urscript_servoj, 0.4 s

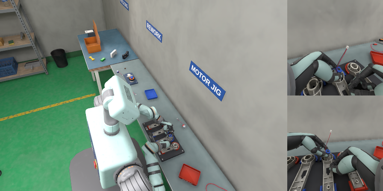R joints 24 14 -66 117 3 -98 149, 368 62 35, 34 61 -71, 87 -48 0, 0, tips 12 34 104, 15 43 105, 6 36 57. L joints 22 48 -39 119 53 -46 79, 416 80 50, -9 -72 -69, -99 10 3, 6, tips 12 -26 104, 13 -52 105, 6 -37 53. Torso joints 252. Base. Camera -9 -459 1080, 28 66 -70, 92 -39 0
servoj([0.4225, 0.2482, -1.1447, 2.0335, 0.0503, -1.7111, 2.6011]) # right
rq_move(255) # right
set_thumb([0.012, 0.034, 0.104]) # right
set_index([0.015, 0.043, 0.105]) # right
set_middle([0.006, 0.036, 0.057]) # right
servoj([0.3766, 0.8343, -0.6880, 2.0798, 0.9224, -0.7990, 1.3776]) # left
rq_move(235) # left
set_thumb([0.012, -0.026, 0.104]) # left
set_index([0.013, -0.052, 0.105]) # left
set_middle([0.006, -0.037, 0.053]) # left
set_torso([0.252])
set_base([0.000, 0.000, 0.0000])

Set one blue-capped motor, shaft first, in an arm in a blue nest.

servoj([0.4228, 0.2484, -1.1509, 2.0110, 0.0415, -1.6922, 2.6055]) # right
rq_move(254) # right
set_thumb([0.014, 0.048, 0.098]) # right
set_index([0.016, 0.029, 0.099]) # right
set_middle([0.006, 0.037, 0.056]) # right
servoj([0.3949, 0.8359, -0.6900, 2.1022, 0.9038, -0.8819, 1.4160]) # left
rq_move(255) # left
set_thumb([0.012, -0.041, 0.099]) # left
set_index([0.015, -0.039, 0.100]) # left
